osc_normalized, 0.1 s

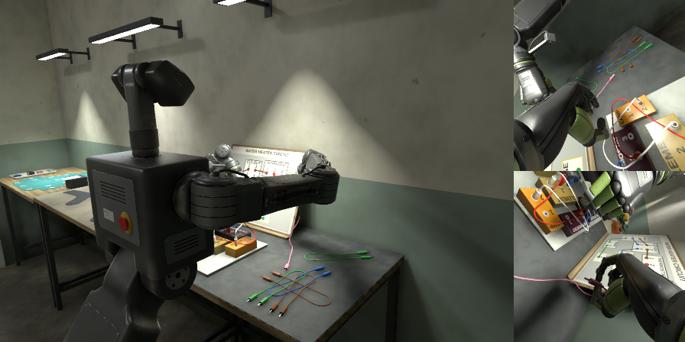R 632 23 160, 36 6 -93, -17 99 0, 1, tips 19 34 106, 24 55 108, 7 45 63, -10 43 56, -22 42 51. L 476 134 163, 0 0 -100, -8 100 0, 12, tips 17 -28 107, 17 -66 108, 6 -43 74, -10 -40 67, -22 -39 59. Base. Camera -388 -733 564, 72 66 -21, 67 -74 -4

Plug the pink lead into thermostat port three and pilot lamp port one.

[-0.062, -0.074, 0.004, -0.012, 0.053, 0.006, 1.00, 0.000, 0.000, 0.000, 0.000, 0.000, 0.000, 0.000, 0.000, 0.000, 0.000, 0.000, 0.000, 0.000, 0.000, 0.000, -0.010, -0.132, -0.070, 0.001, 0.002, 0.048, 0.75, 0.000, 0.000, 0.000, 0.000, 0.000, 0.000, 0.000, 0.000, 0.000, 0.000, 0.000, 0.000, 0.000, 0.000, 0.000, 0.000, 0.000, 0.000]
